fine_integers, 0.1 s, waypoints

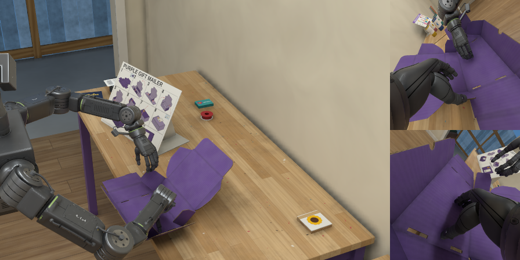R 510 -60 794, 6 0 -100, 4 100 0, 74, tips 12 -4 105, 17 83 106, 3 83 104, -10 84 102, -23 82 89. L 539 139 904, -3 2 -100, -31 95 3, 49, tips 13 -8 105, 18 -70 106, 3 -70 105, -10 -70 102, -23 -72 92. Base. Camera -15 -1616 2118, 35 79 -50, 92 -40 0
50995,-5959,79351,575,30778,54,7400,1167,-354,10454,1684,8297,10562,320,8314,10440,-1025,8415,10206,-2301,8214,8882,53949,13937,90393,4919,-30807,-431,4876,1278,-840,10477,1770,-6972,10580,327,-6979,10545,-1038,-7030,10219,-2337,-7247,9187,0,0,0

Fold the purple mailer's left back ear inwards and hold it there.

50921,-5975,77728,561,30849,-359,5859,1267,-3,10555,1783,8343,10572,319,8167,10541,-1029,8415,10212,-2330,8359,8805,55847,13794,90330,832,-31754,-821,4848,1285,-865,10484,1774,-6921,10581,328,-7024,10545,-1039,-6989,10218,-2334,-7219,9192,15,-49,4
